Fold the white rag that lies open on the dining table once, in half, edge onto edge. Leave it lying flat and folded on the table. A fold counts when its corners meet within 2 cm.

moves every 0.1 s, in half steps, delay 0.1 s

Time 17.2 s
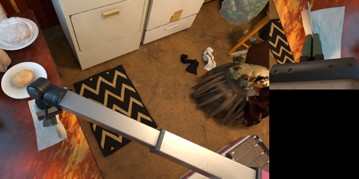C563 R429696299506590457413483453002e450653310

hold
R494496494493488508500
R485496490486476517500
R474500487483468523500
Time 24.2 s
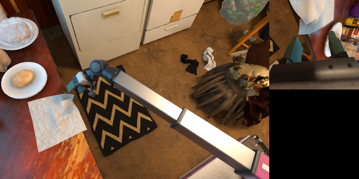C563 R443702343431562463445422471060e498671347

R482496501501502502500
R458496503500506500500
R432500501500512500500
R416506497500518500500
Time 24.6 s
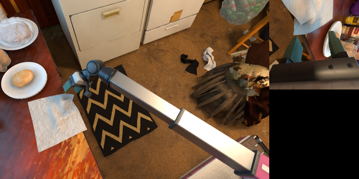C563 R436702344430562465444422473060e494671347

R419514490500518500500
R433520487500516500500
R461522488499512503500
R485520494
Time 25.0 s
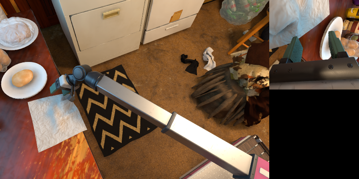C563 R420707341426562474441422480060e479675342

R501518497500502500500
R503516501
R501508506500490500500
R499500514500480500500
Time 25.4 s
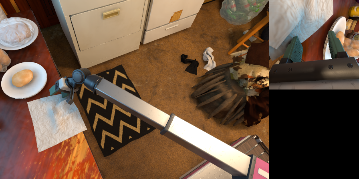C563 R419711341426562474442421480059e477680340

R496500518500476500500
R495500519501476502500
R494500517501476502500
R494500517500474500500
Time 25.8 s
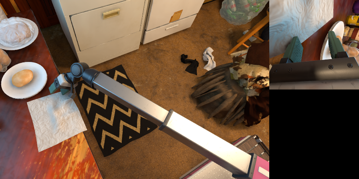C563 R418711345431561462446421471059e474680349

R491500517500476500500
R493496516503478501500
R502476512503486501500
R517456509500496500500
